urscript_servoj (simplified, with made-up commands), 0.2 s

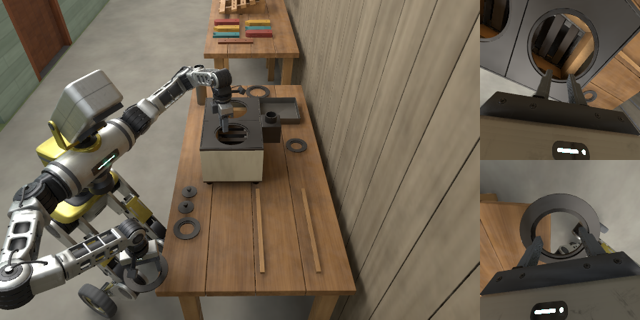R joints 103 47 -110 123 -89 76 -61, 357 -165 64, 0 0 -100, -71 -71 0, 71. L joints 147 81 -118 110 -73 113 -103, 331 398 256, 0 0 -100, 74 -68 1, 30. Torso joints 226. Base. Camera 893 -516 1065, -35 65 -68, 88 47 -1
right: servoj([1.7943, 0.8262, -1.9266, 2.1523, -1.5478, 1.3337, -1.0613])
right: rq_move(91)
left: servoj([2.5575, 1.4189, -2.0680, 1.9147, -1.2660, 1.9672, -1.7907])
left: rq_move(186)
set_torso([0.226])
set_base([0.000, 0.000, 0.0000])

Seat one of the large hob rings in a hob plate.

right: servoj([1.7970, 0.8265, -1.9244, 2.1531, -1.5444, 1.3364, -1.0613])
right: rq_move(82)
left: servoj([2.5579, 1.4203, -2.0678, 1.9157, -1.2664, 1.9673, -1.7906])
set_base([0.000, 0.000, -0.0130])
